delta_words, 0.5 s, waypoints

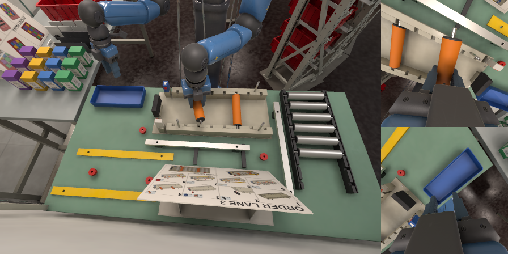R -365 544 533, -12 98 -17, -82 0 58, 40. L -11 577 383, 0 100 -1, -99 0 -16, 35. Base. Camera 730, -6 90 43, 100 6 0

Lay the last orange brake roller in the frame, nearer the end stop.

R right 0 L left 46 down 63 away 44 tipaway 1 cw 14 close 10 B500500500
